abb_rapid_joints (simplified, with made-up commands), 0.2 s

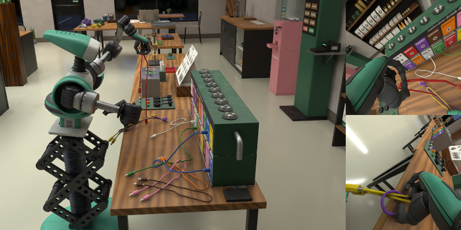R joints 82 9 -106 114 -135 48 -159, 264 181 -3, 19 1 -98, -9 100 0, 20, tips 16 22 107, 17 71 107, 6 43 74, -10 41 66, -21 39 59. L joints 131 60 -68 116 95 -109 59, 389 211 453, 0 0 -100, -100 -8 0, 0, tips 19 -38 107, 22 -53 108, 7 -45 63, -10 -43 56, -22 -42 51. Torso joints 230. Base. Camera 455 -1890 875, 5 93 -36, 100 -5 -2
T_ROB_R: MoveAbsJ [82.0,8.7,-106.0,113.5,-135.5,47.9,-158.9], v10, fine, tool0;
T_ROB_R: g_MoveTo 20.3;
T_ROB_R: Set_thumb [16.1,21.8,106.6];
T_ROB_R: Set_index [16.8,70.8,107.1];
T_ROB_R: Set_middle [6.5,43.3,73.8];
T_ROB_R: Set_ring [-9.6,40.7,65.6];
T_ROB_R: Set_little [-21.4,38.7,59.4];
T_ROB_L: MoveAbsJ [131.2,60.4,-68.3,116.0,94.8,-109.4,59.1], v10, fine, tool0;
T_ROB_L: g_MoveTo 0.0;
T_ROB_L: Set_thumb [19.3,-38.0,106.9];
T_ROB_L: Set_index [22.4,-53.0,108.1];
T_ROB_L: Set_middle [6.5,-45.1,62.5];
T_ROB_L: Set_ring [-10.1,-43.4,55.7];
T_ROB_L: Set_little [-21.9,-41.7,50.8];
Set_torso [230.2];
Set_base [0.0,0.0,0.0];

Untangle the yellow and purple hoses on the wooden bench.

T_ROB_R: MoveAbsJ [81.6,8.6,-106.4,113.1,-135.8,47.6,-159.0], v20, fine, tool0;
T_ROB_R: g_MoveTo 20.5;
T_ROB_R: Set_thumb [17.1,21.9,106.5];
T_ROB_R: Set_index [16.0,71.6,107.9];
T_ROB_R: Set_middle [6.5,43.3,74.0];
T_ROB_R: Set_ring [-9.6,40.7,65.7];
T_ROB_R: Set_little [-21.3,38.6,59.4];
T_ROB_L: MoveAbsJ [131.2,60.5,-68.3,115.9,94.8,-109.4,59.0], v10, fine, tool0;
T_ROB_L: Set_thumb [18.6,-47.3,101.7];
T_ROB_L: Set_index [20.9,-44.8,102.8];
T_ROB_L: Set_middle [6.6,-45.1,62.4];
T_ROB_L: Set_ring [-10.3,-43.7,55.5];
T_ROB_L: Set_little [-21.3,-41.0,51.4];
Set_base [0.2,0.1,0.0];
